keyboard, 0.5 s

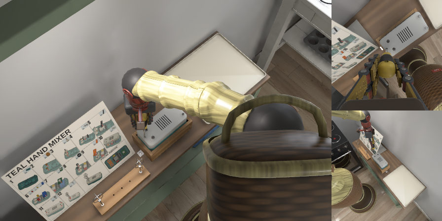R -86 1135 475, -1 100 2, 99 1 12, 31. Base. Camera 1439, -1 91 41, 100 1 0

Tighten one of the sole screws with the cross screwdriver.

> a3 w1 e64 j1 x9
